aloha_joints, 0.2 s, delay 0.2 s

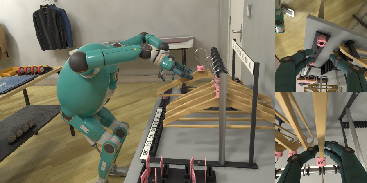R joints 134 101 -94 110 67 -43 -40, 670 -353 219, 84 7 -54, -8 100 1, 6, tips 0 -11 145, 12 12 145, -12 11 146. L joints 104 94 -73 123 -72 49 67, 482 177 49, 17 -52 -84, 95 31 -1, 41, tips 0 30 146, 12 -29 147, -12 -29 147. Torso joints 300. Base. Camera 752 -1447 547, -28 90 -33, 96 26 -10
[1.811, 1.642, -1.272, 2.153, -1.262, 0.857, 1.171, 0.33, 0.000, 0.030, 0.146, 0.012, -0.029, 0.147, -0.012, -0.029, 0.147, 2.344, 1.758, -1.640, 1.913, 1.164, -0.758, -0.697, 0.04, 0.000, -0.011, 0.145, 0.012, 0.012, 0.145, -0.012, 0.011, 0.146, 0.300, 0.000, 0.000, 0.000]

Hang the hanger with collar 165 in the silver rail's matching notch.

[1.781, 1.633, -1.284, 2.151, -1.290, 0.827, 1.167, 0.33, 0.000, 0.030, 0.145, 0.012, -0.029, 0.147, -0.012, -0.029, 0.147, 2.352, 1.675, -1.618, 1.777, 1.237, -0.769, -0.786, 0.00, 0.000, 0.014, 0.131, 0.012, -0.008, 0.136, -0.012, -0.010, 0.134, 0.300, 0.000, 0.000, 0.000]
